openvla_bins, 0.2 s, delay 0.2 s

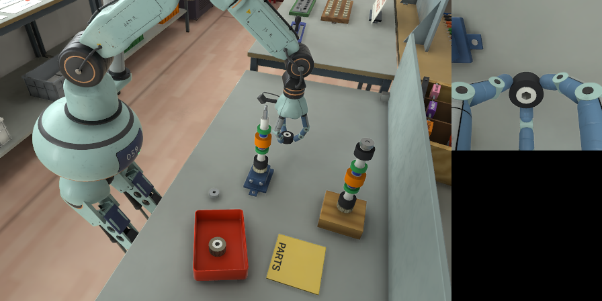R 192 -47 1092, 0 76 65, 75 -43 51, 38, tips 0 -28 146, 23 13 146, -23 13 146. Base. Camera 745, 1 -76 -65

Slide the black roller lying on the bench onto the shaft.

124 105 101 128 128 128 42 128 128 128 128 128 128 128 128 128 128 128 128
